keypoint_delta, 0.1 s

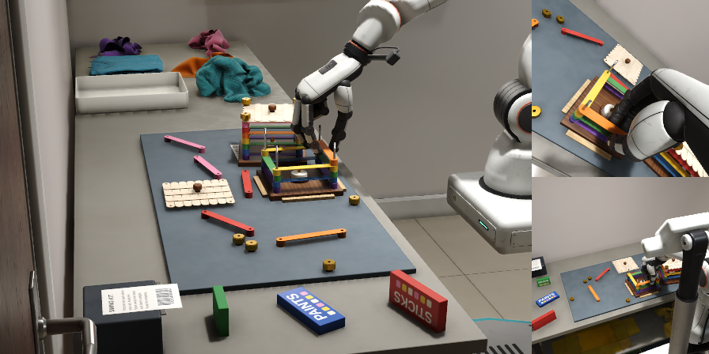R 126 614 1806, 4 100 3, -98 4 -22, 16, tips 21 46 177, 34 84 179, 9 84 178, -15 61 79, -31 59 73. Base. Camera 711, 0 36 93, 100 0 0

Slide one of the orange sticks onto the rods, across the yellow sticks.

R500498500510499502489499497t500494499i500507500m500507500r500499502l500499502 B500500500
